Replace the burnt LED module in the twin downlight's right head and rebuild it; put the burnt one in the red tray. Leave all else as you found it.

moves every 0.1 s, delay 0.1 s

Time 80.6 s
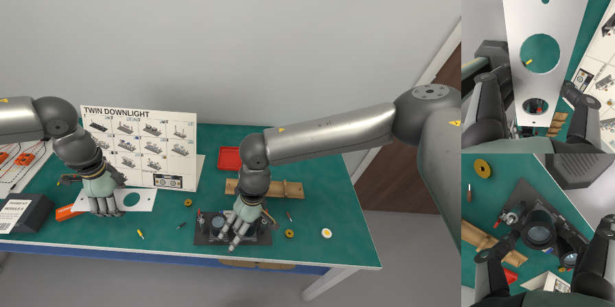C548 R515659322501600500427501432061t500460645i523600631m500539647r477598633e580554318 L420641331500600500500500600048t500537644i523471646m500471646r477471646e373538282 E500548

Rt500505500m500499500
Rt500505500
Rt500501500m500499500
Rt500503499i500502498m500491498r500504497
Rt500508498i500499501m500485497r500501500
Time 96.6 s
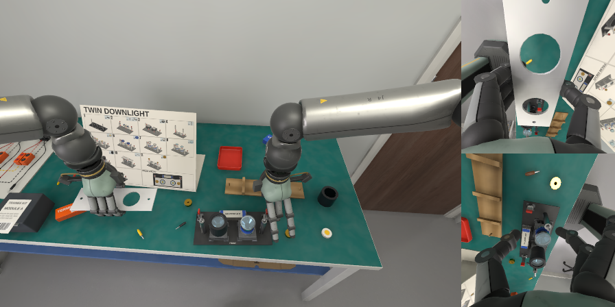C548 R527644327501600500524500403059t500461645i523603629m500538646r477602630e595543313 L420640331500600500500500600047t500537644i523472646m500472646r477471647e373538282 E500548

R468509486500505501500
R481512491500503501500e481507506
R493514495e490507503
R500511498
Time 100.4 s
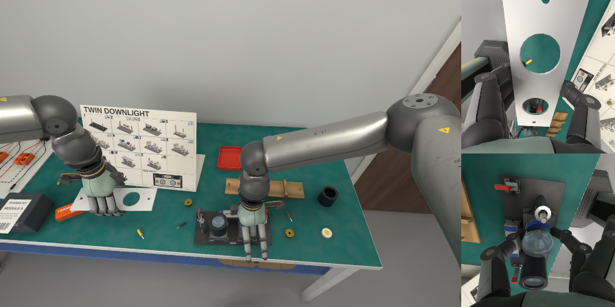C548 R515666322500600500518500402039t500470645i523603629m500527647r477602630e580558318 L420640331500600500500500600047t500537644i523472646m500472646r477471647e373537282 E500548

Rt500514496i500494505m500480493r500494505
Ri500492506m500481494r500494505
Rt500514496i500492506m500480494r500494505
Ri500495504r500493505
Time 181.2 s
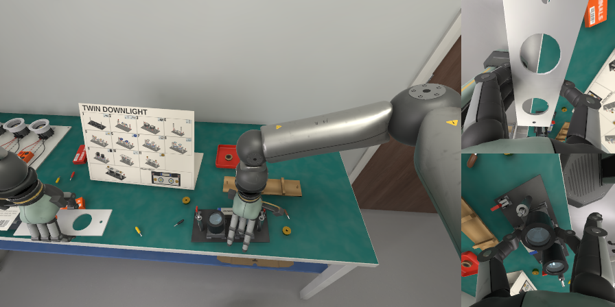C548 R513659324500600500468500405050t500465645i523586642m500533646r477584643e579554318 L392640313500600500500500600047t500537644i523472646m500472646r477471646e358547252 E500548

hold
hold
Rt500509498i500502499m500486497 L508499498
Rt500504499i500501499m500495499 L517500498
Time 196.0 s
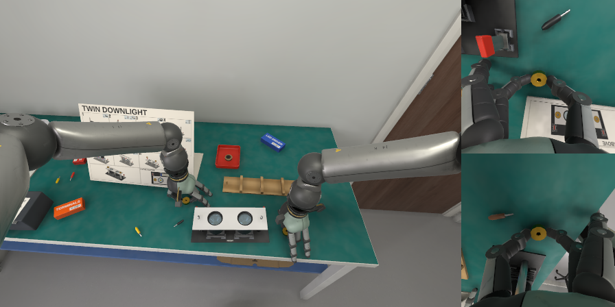C548 R547676322500600500534500406022t500480645i523588641m500520646r477586642e606561306 L462676352500600499400500501022t500522645i523420644m500482646r477414642e412565313 E500548

R500477499 L500478499i500501501r500503501
R500467499 L500470499
R500464499500499500500 L500460498500496500500r500503501
R499465499500496500500 L501452497500490500500r500504502
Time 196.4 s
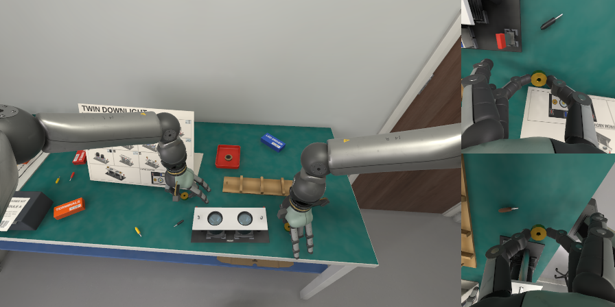C548 R547665322499600500534500406022t500480645i523587641m500520646r477586642e608556305 L462666352500600500400500500022t500522645i523422645m500482646r477418643e410560312 E500548

R499471499500485500500e500478499 L503453493500481500500e495470500
R498476500500472500500 L507457488500471500500e499467499
R497480499500465500500 L511467479499465501500e502473500
R497482499500463500500 L515477472499464501500e502480500
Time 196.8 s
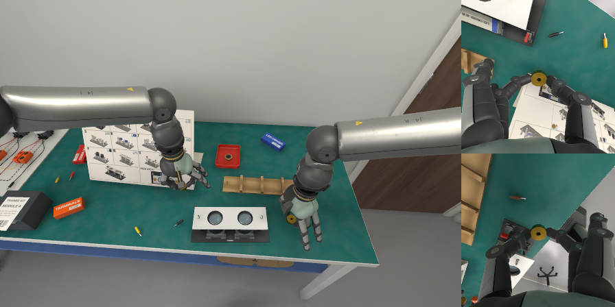C548 R547653322499600500559500420022t500480645i523587641m500520646r477586642e609546305 L464646349501600500406501467022t500522645i523422645m500482646r477421645e406547312 E500548

R495483499500463500500 L517488468500464500500e505488501
R494485499500463500500 L518495465500464500500e506495502
R492485500500463500500 L518499466499466500500e508494503
R490487500500463500500 L517501468499471500500e510497504
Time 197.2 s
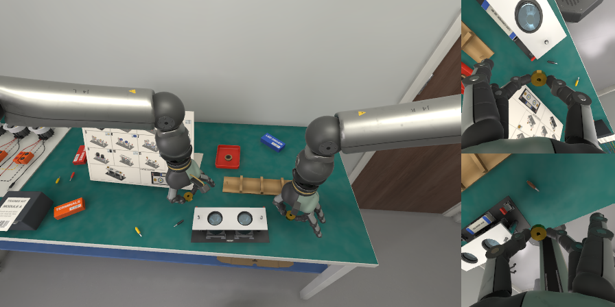C548 R545647322499600500593501463022t500480645i523587641m500520646r477586642e608540305 L471642335500600500435500424022t500522645i523422645m500482646r477421645e407542312 E500548

R489489500500463500500 L513502476500479500500
R487491500500463500500 L508504485500489500500
R486494499500464500500 L503504493500496500500
R485496500501463500500
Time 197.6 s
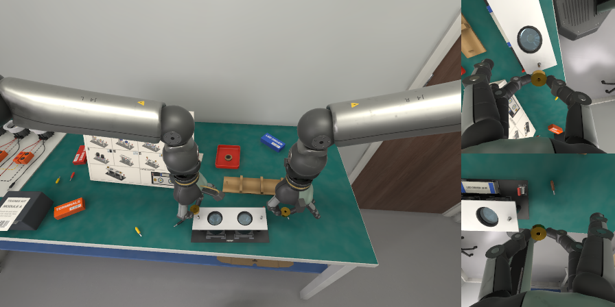C548 R540643323499600499599501517022t500480645i523587641m500520646r477586642e603535307 L476644326500600500457500410022t500522645i523422645m500482646r477421645e410542313 E500548

R484498500501463500500
R483499500500463500500
R483500500500463500500
R482500500501464500500
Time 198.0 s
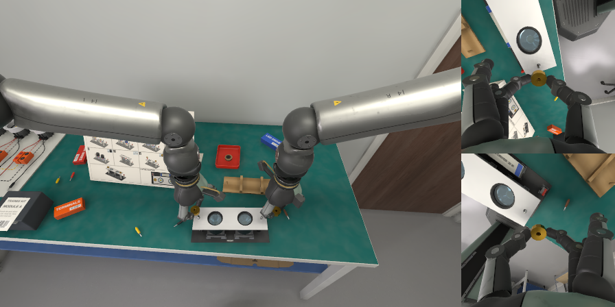C548 R534643323500600499579501561022t500480645i523587641m500520646r477586642e596533310 L476644326500600500457500410022t500522645i523422645m500482646r477421645e411543313 E500548

R484502499501470500500
R489504499500480500500e485499505
R494504499500490500500e491500503
R498501499500496501500e496502501
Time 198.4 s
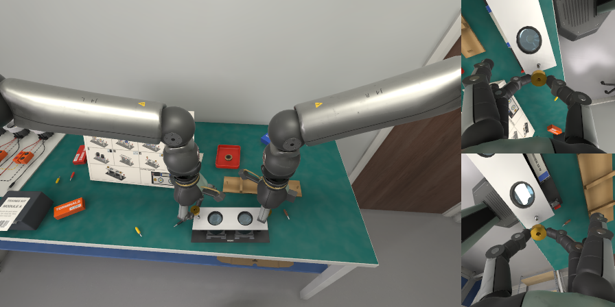C548 R527644323500600500544500590022t500480645i523587641m500520646r477586642e589532313 L476644326500600500457500410022t500522645i523422645m500482646r477421645e411542313 E500548

Re499501500
hold
hold
hold
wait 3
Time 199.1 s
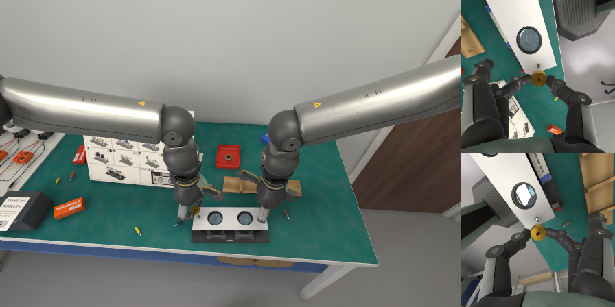C548 R527644323499600499543501590022t500480645i523587641m500520646r477586642e589532313 L476644326500600500457500410022t500522645i523422645m500482646r477421645e410542313 E500548

hold
R501500499
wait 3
R499499499 L501500498
R496500500 L503501497
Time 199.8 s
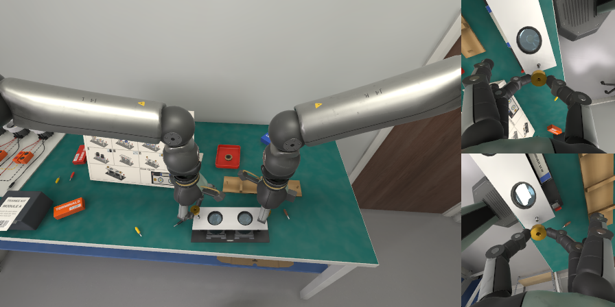C548 R527644323499600499543501590022t500480645i523587641m500520646r477586642e589532313 L476644326500600500457500410022t500522645i523422645m500482646r477421645e410542313 E500548

R495502500 L504503497
R496503500 L504503498
R497503500 L502504498
R499504500 L501504498
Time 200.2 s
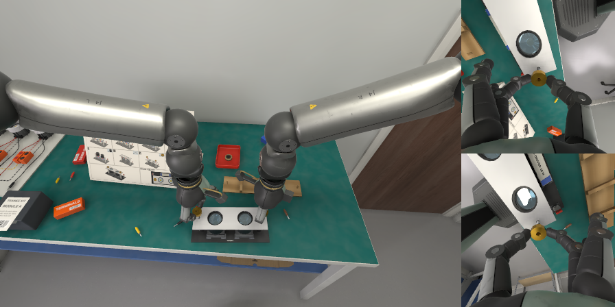C548 R526646323499600499543501590022t500480645i523587641m500520646r477586642e587533314 L478645326500600500457500410022t500522645i523422645m500482646r477421645e412543314 E500548

R500505499 L500505499
R500505499 L501505499
R500505499 L501504499
R500505499 L500504499
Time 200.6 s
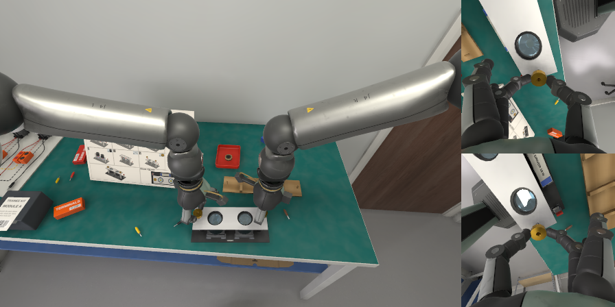C548 R525648324499600499543501590022t500480645i523587641m500520646r477586642e587534314 L478648325500600500457500410022t500522645i523422645m500482646r477421645e412545314 E500548

R500504499 L499505499
R500504499 L500505499
R500505499 L500505499
R500505499 L500504499
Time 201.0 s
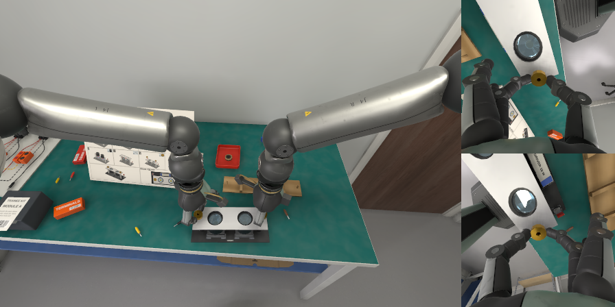C548 R525650324499600499543501590022t500480645i523587641m500520646r477586642e586536315 L478650326500600500457500410022t500522645i523422645m500482646r477421645e413546314 E500548

R500503499 L500503499
hold
hold
L500499499
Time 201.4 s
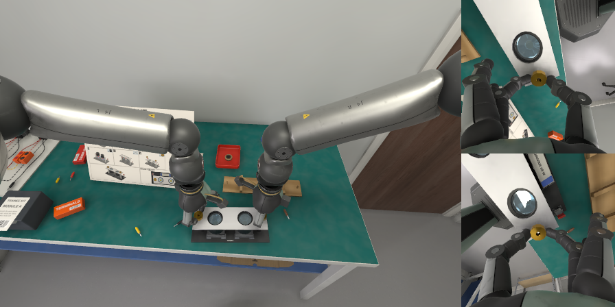C548 R525652324499600499543501590022t500480645i523587641m500519646r477586642e586537315 L478651326500600500457500410022t500522645i523422645m500482646r477421645e413548314 E500548

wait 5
R501499499500522499500 L500499499500521500500
R501499499500544499500 L500499499500543499500
R501499499500552500500 L500499499500552499500e505489501
R501499499500552500500 L500499499500553500500
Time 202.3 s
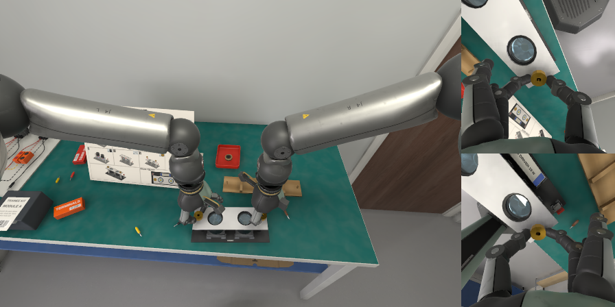C548 R525652324500600499569500573022t500479645i523587641m500519646r477586642e587539315 L478651326500600500431500427022t500522645i523422645m500482646r477421645e413546314 E500548

R501499499500553500500 L500499499500553500500
R501499499500553500500 L500499499500553500500
R501499499500553500500 L500499498500553499500e506489500
R502499499500553500500e503507499 L500499498500553499500
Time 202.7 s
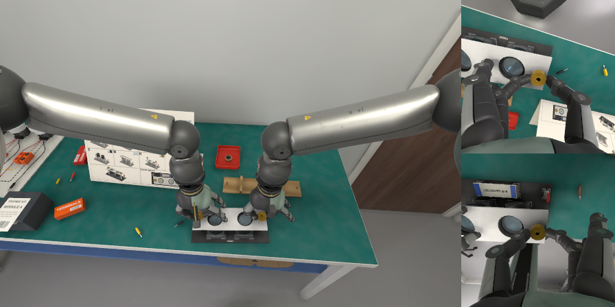C548 R525653324500600500599500513022t500479645i523587641m500519646r477586642e589545315 L478652326500600499401500487022t500521645i523422645m500482646r477421645e415543315 E500548

R502499498500552500500 L500499499500552500500
R501499498500552500500 L500499499500552500500
R501499498500553500500 L500499498500553500500
R501499498499553500500 L499499498501553499500e508488499
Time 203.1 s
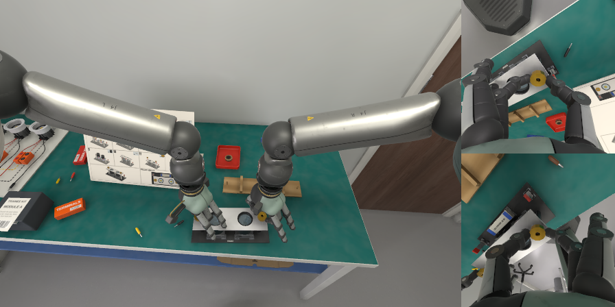C548 R525653324499600500579501439022t500479645i523587641m500518646r477586642e591549314 L478652325500600499421501561022t500521645i523422645m500481646r477421645e418538315 E500548

R502499498499553500500e503508500 L499499499500552499500
R501499498500553499500e498497501 L499499499500552500500e502498500
R501499498500552499500e497495502 L499499499500552500500
R501499498499552500500 L499499499500553499500e501499500
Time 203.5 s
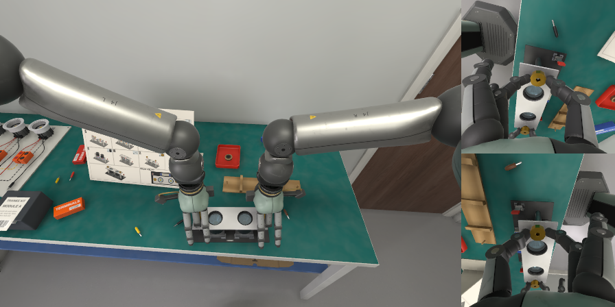C548 R525652324499600500503500400022t500479645i523587641m500518646r477586642e592551314 L478651325500600499497501600022t500521645i523422645m500481646r477421645e420533315 E500548

R501499498499553500500e500501500 L499499499501554499500e498503500
R501499498500553500500e498497501 L499499499501553500500e496503500
R501499498500553499500 L499499499500553500500e500503501
R501499498499552500500e501502500 L499499499500552500500
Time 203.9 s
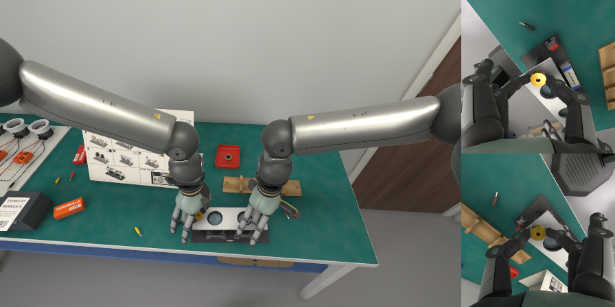C548 R525652324499600500431500427022t500479645i523587641m500519646r477586642e592550314 L478652325500600500569500572022t500521645i523422645m500481646r477421645e420533315 E500548

R501499498499553500500e499497500 L499499500500552499500e503499500
R501499498500553500500 L499499500500553499500e499504500
R500499498500552500500 L499499500501552499500
R500499498500553500500e499497501 L500499500501552499500e499503500
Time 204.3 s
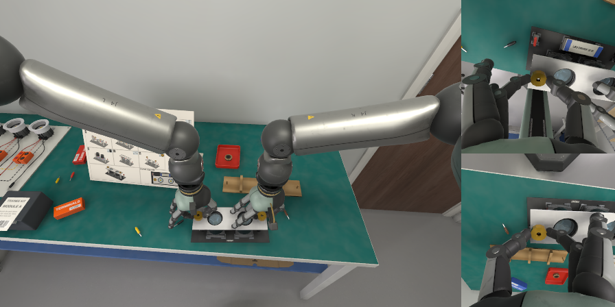C548 R525652324500600500400500497022t500480645i523587641m500520646r477586642e591551314 L478652325500600499600500503022t500521645i523422645m500482646r477421645e420533315 E500548

R500499498500553500500e498494502 L500499500500553500500
R500499498499552500500 L500499500500553500500
R500499498499552500500e501508500 L500499500500552499500
R501499498500549500500t500507497m500487496 L500499500500549499500t500492497m500511496r500501500
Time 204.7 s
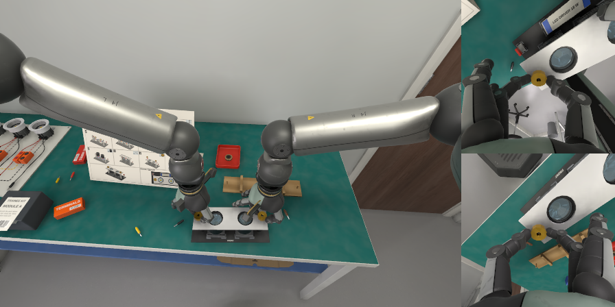C548 R525652324500600500427500568022t500480645i523587641m500520646r477586642e592551314 L478652325500600499573500431022t500522645i523422645m500482646r477421645e422531315 E500548

R500499498500531500500t500502499m500495499 L500499500500531499500t500497499m500504499
Rt500499500m500500499 Lt500501500m500499500r500499500
Rm500500499 Lr500499500
R501499499500495500500t500499500m500500499 L500499499501495500500m500499500
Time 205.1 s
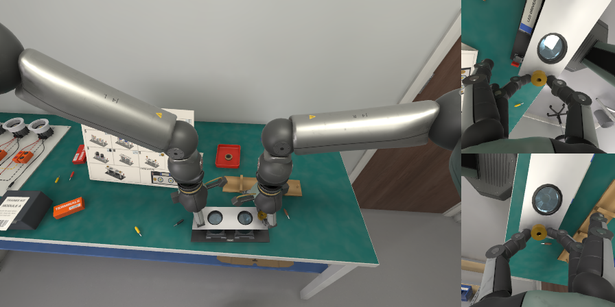C548 R525651324500600500466500594024t500480645i523587641m500521647r477586642e592553314 L478651325501600499534499406024t500523645i523422645m500481646r477422645e424528314 E500548

R500499499500477500500t500499500m500501500 L500499499501477501500t500501500m500499500
R500499499500458500500t500496500m500502500e496491502 L501499498500459501500t500502500m500497500
R499499499501449500500t500495500m500504500 L501500499500449500500t500505500i500492496m500495500r500492496
R499498499501448500500t500496500 L499500499500447500500t500504500i500486492r500486492
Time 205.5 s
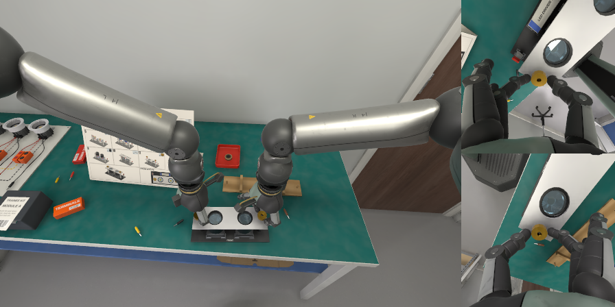C548 R525652323500600499438500578028t500478645i523587641m500524646r477586642e592552314 L478651325500600500562500421027t500525645i523422645m500479647r477421645e422530315 E500548

R500499498500448500500t500497500i500506496m500501500r500506496e496491501 L499500498500448500500t500502500i500482488m500497500r500483489
R500499499500447500500t500498500i500508494r500509494 L500499499500447501500i500487491m500498500r500486490
R500499500500447500500r500508494 L501499499500448501500t500499500i500490492r500490492
R500499500500447500500i500504497r500507495e496490501 L501499499500447500500i500494495r500494495
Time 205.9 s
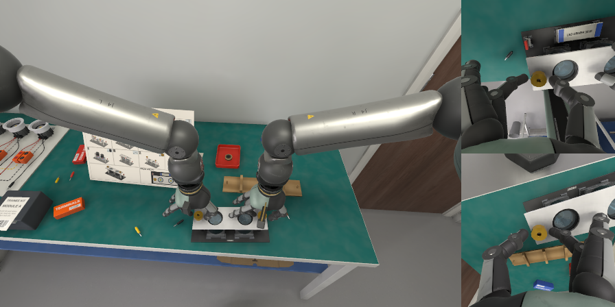C548 R525651323500600500401500513034t500474645i523592638m500526646r477591639e591547314 L478651325500600499599500488035t500528645i523405635m500475647r477404635e418536315 E500548

R500499499500447500500i500506496 L500500499500447500500i500495496e494511500
R500499499501448500500i500511491r500506495 L499500499500448501500i500497498r500498498
R500499499501448500500i500508493r500504497 L500499499500448501500
R500500499500447500500i500506495r500504497 L500500498500447501500
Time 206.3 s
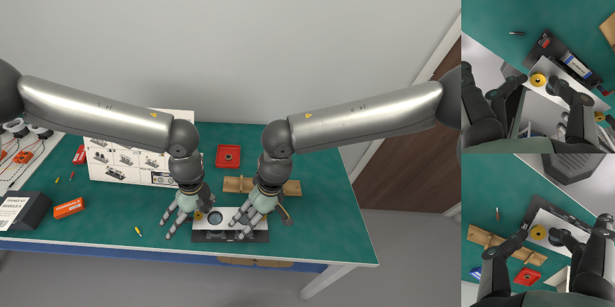C548 R525651324500600500421500439035t500473645i523597634m500526646r477596635e589543315 L478651325500600500579500561035t500527645i523398629m500475647r477398630e416541315 E500548

R500498499500447500500r500504497e492488501 L500499499500447501500
R500499499500448500500r500504496 L500499499500448500500
R500499499501448500500r500504497 L500499499501448500500e497509499
R500499499501448500500 L500500498500448501500
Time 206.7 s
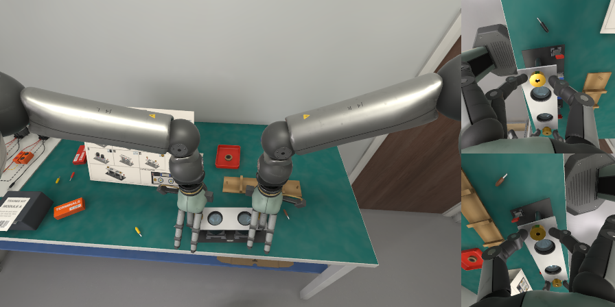C548 R525652324500600499488499401035t500473645i523603629m500526646r477600632e586538315 L478652325500600499512501599035t500527645i523398629m500475647r477398629e413547314 E500548

R500498499500448500500e492488500 L501499499500448501500
R500499499500447500500 L500499499500448501500
R500499499500447500500 L500499499500447500500e497509500
R500499499500447500500e499499500 L500499499500447500500e501498501
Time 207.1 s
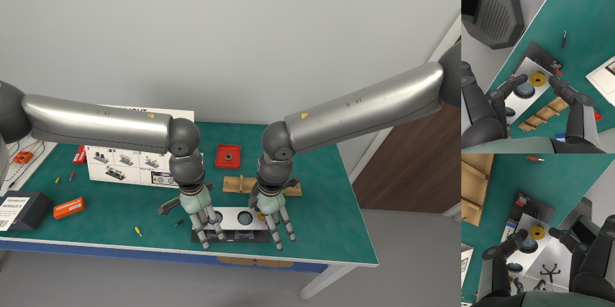C548 R525651324500600500561500421035t500473645i523603629m500526646r477602629e583533315 L478651325500600499440500580035t500527645i523398629m500475647r477398629e412550314 E500548

R500499499501448500500 L500500499500448500500
R500500499501448500500e500503501 L500499499500448501500e500504500
R500499499500447500500 L500499499500447501500e501500501
R500500499500448500500e498498500 L500499499500448501500e503495501
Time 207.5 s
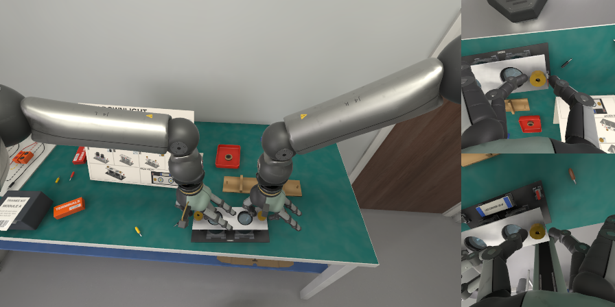C548 R525651323500600500599500487035t500473645i523603629m500526646r477602629e583532315 L478651325500600499401500513035t500527645i523398629m500475647r477398629e411551314 E500548

R500499499500448500500e503503500 L500500499500448500500
R500499499500448500500 L500499499501448500500e498504500
R500500499500448500500 L500499499500448501500e502498501
R500499499501451500500 L500499499500451501500
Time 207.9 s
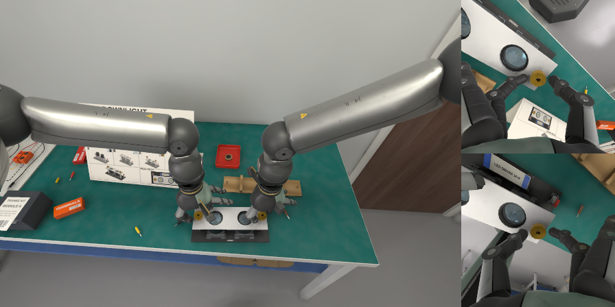C548 R525651323500600499580501561035t500473645i523603629m500526646r477602629e582532315 L478651325500600500420500440035t500527645i523398629m500475647r477398629e411551314 E500548

R500499499501469500500 L500500499500468500500e500501501
R500499499500489500500e501501500
hold
hold
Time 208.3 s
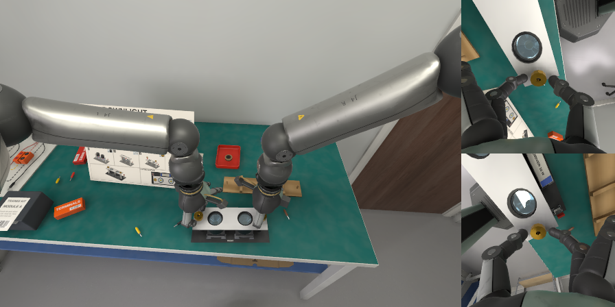C548 R525652324500600500543500590035t500473645i523603629m500526646r477602629e580529315 L478652326500600499457500410035t500527645i523398629m500475647r477398629e412551314 E500548

Rt500502500m500499500 L501498499t500497500m500502500
R500499499500499500500t500505500m500496500 L501498498500499500500t500494500m500505500
hold
Rt500505500m500496500 Lt500494500m500505500
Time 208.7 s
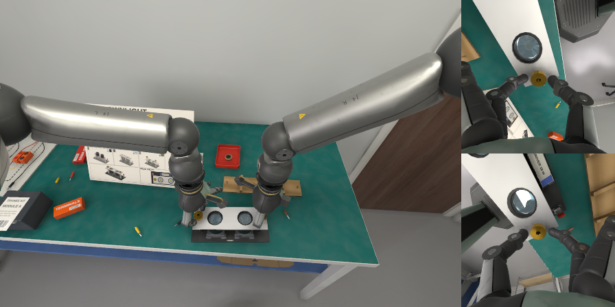C548 R525651323500600499543501590032t500475645i523603629m500525646r477602629e581529315 L478651325500600499457500410031t500525645i523398629m500476647r477398629e412550314 E500548

Rt500505500m500496500 Lt500499500m500505500
Rt500505500m500496500 Lt500498499m500501500
Rt500502499m500497499 Lt500494498i500502501m500507498r500502502
Rt500506498i500498502m500491497r500497503 Lt500490496i500505504m500513495r500505504
R501499499500504500500t500510496i500494505m500485495r500494505 L500499500500504500500t500488496i500506505m500516494r500506505
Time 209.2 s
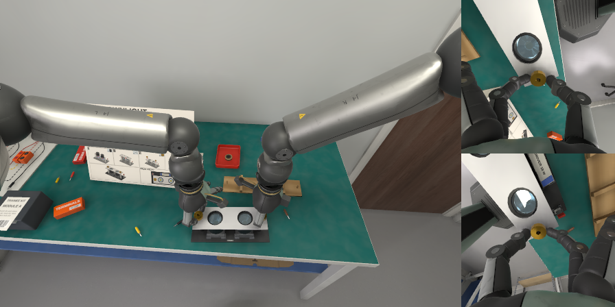C548 R525651323500600499543501591025t500479645i523603629m500521647r477602629e581529315 L478651325500600499457500410025t500522645i523398630m500480647r477398629e412550314 E500548

R501499499500522500500i500492506m500485495r500494505 L500499500500522500500i500506505r500506505
R500499499500542500500t500511496i500493505m500484495r500494505 L500499499501541500500t500488496i500506505r500506505e503491502
R500499499500551500500i500494505m500485495r500494505 L500499499501550500500i500507505r500507505
R500500499500553500500i500493504r500493505 L500499500500553500500i500507504r500507504
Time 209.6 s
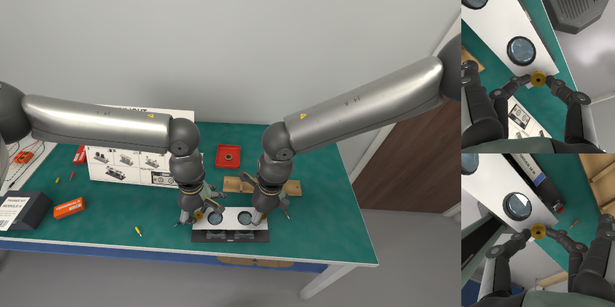C548 R525652323500600499569501573022t500479645i523595635m500520646r477596634e582532315 L478652325500600500432500427022t500521645i523405636m500481646r477405635e412550314 E500548

R501500499500553500500i500493504 L500499500500553499500i500507504r500507504e505490500
R501499499500553500500i500496503e506513499 L500499499500553499500i500507504r500507504
R501499499500552500500r500496502 L500498499500553500500i500507504r500507504
R501500500500552500500r500496503 L501499500500552500500i500507504m500516494r500507504
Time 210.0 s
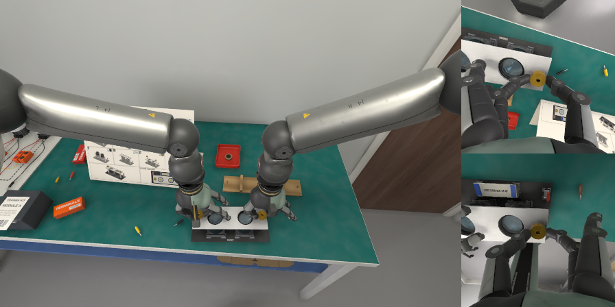C548 R525651324499600500600501502022t500479645i523585642m500519646r477589640e586537315 L478651325501600500400501497022t500520645i523414641m500481646r477413641e414544315 E500548

R501500499500553500500r500495503 L501499499500553500500t500490497i500506503r500507503
R502499499500553500500e504510500 L500498499500553499500e507489500
R502500499499553500500r500500499 L500499499500553499500
R502500498499552500500r500500499 L500499499500553500500
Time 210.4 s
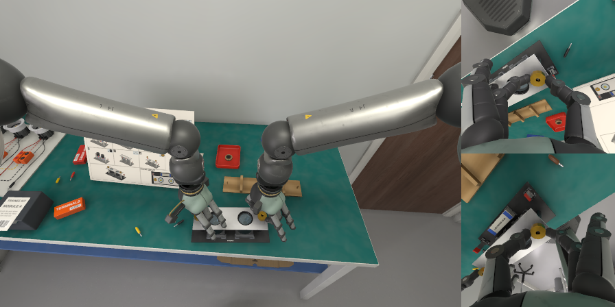C548 R525652324499600500573500431022t500479645i523589640m500519646r477584643e589542315 L478652325500600499427501569022t500520645i523421645m500481646r477422645e416540315 E500548

R502499498500553499500r500498501 L501499499500553500500e509488501
R502500498500554499500r500495503 L501499499500553499500
R502500498500553500500e503510499 L500498499501553499500
R502500498500552500500 L500498499501553500500
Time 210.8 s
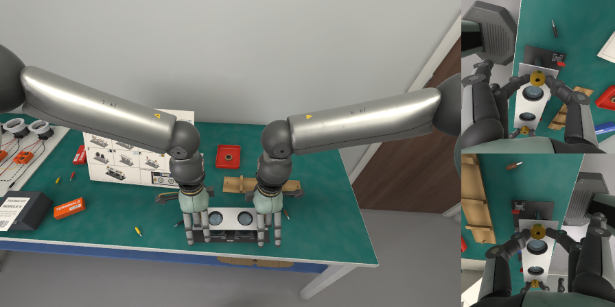C548 R525652324500600500503500400022t500479645i523589640m500519646r477582643e590547314 L478652325500600499497501600022t500520645i523422645m500480646r477423645e419535315 E500548

R501500498499553500500 L500499499500553500500e502498500
R502500498499553500500e503508500 L500499499500553500500
R501500498500553500500e501504500 L500499499500552499500e499500500
R501500497500553499500e498497500 L500499499500553499500e500504501
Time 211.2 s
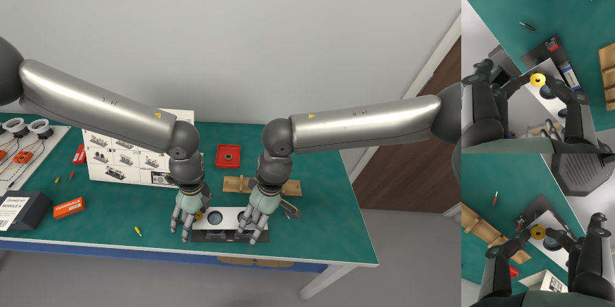C548 R525651324499600500432499427022t500479645i523589640m500520646r477579645e592550314 L478651325500600500569500573022t500520645i523422645m500480646r477423645e421532315 E500548

R501500497499553500500 L500499499500553500500
R501500497499553500500e501504500 L500499499501553500500e499501500
R501500497500553500500e499497501 L500499499501553499500
R501499497500553500500e497496501 L500499499500553499500e499502500
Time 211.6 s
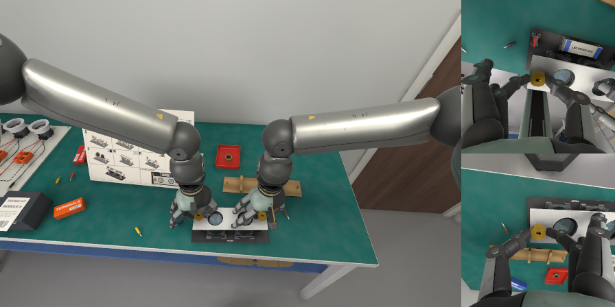C548 R525652324499600500401499487022t500480645i523589640m500520646r477579645e592551314 L478652325500600499599500513022t500520645i523422645m500481646r477423645e421533315 E500548

R500500497499553500500 L500499500500553500500e500502501
R500500498499552500500e500505500 L500499500500553500500
R500500498499552500500e498497501 L500498500500553500500
R500500498500549500500t500508498m500487496 L500499500500549499500t500492497m500512496
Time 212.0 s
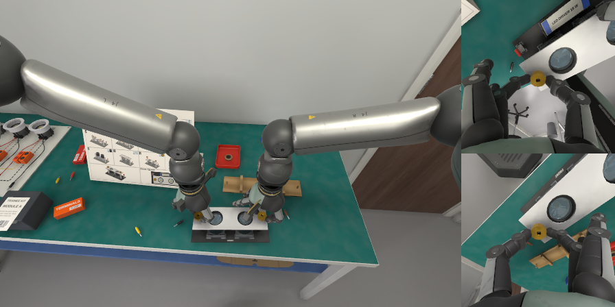C548 R525652324500600500427500568022t500480644i523589640m500521646r477579645e592551314 L478652325500600499573500432022t500521645i523422645m500481646r477423645e422532315 E500548

R500499498500530500500t500503499m500496499 L500499500500530499500t500497499m500504499
R500500498500511500500t500499500m500501500 Lt500501500m500499500
hold
R500499499500495500500t500499500 L500499499500496500500m500499500
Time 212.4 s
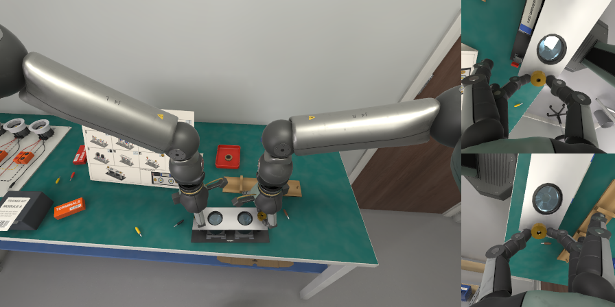C548 R525652324500600500466500594024t500480645i523589640m500522647r477579645e592552314 L478652325500600499534499406024t500522645i523422645m500480646r477423645e424529315 E500548

R500499499500477500500t500499500m500500499e498494501 L500499499500478500500t500500499m500499500
R499499499500458500500t500496500m500502500 L500499498500458501500t500503500i500498499m500497500r500498499
R499499499500449500500m500504500 L499499498500449501500t500505499i500491495m500495500r500491495
R499499499501447500500e495489501 L500499499501447500500t500504500i500486492r500486493
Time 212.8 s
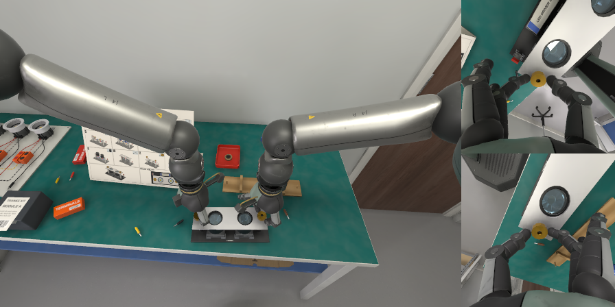C548 R525652324500600500446500584027t500479645i523589640m500523646r477579645e591549314 L478651325501600499554499416027t500523645i523422645m500479646r477423645e422531315 E500548

R500499499501447500500t500497500i500506496m500501500r500511494 L500500499500447500500i500486492r500482490e494514501
R500498499500448500500i500509493r500517490 L500500498500448501500i500487491r500488492
R500499500500448500500t500498500i500507495r500516490 L500499499500448501500i500490492r500490492
R501501499500447500500r500512491 L500501499500447500500i500492494
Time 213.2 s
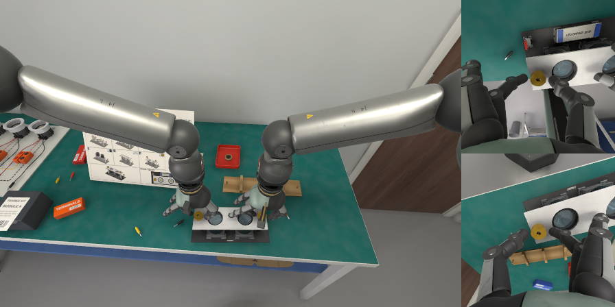C548 R525652324500600500401500512034t500474645i523592638m500526647r477589640e590544315 L478652325500600500599500488035t500527645i523406636m500475646r477404635e418536315 E500548

R500499499501448500500i500504497r500506495 L500499500500448500500r500495496
R499499499501447500500i500504496e493489501 L500500499500447501500e497510500
R499499499500448500500i500504496r500504497 L500499499500448501500
R500498499500448500500 L500499498500448501500
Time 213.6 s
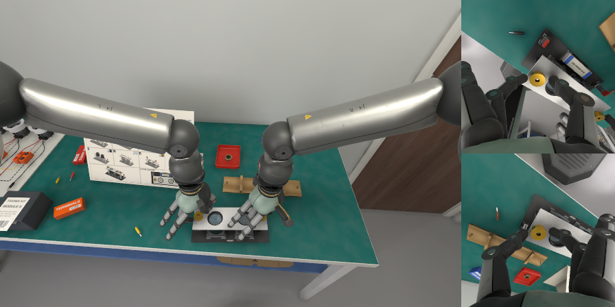C548 R525652323500600500422500438035t500473645i523597634m500526647r477599632e587540315 L478652325500600499579500562035t500527645i523398629m500474646r477398630e415542315 E500548

R500499499501447500500i500506494r500502498e492490501 L500499499500447501500
R500500499501447500500 L500500499500447500500
R500499499500448500500r500502498 L500499499501448500500
R500499499500448500500r500503497e490489500 L499500498500448501500e498509499
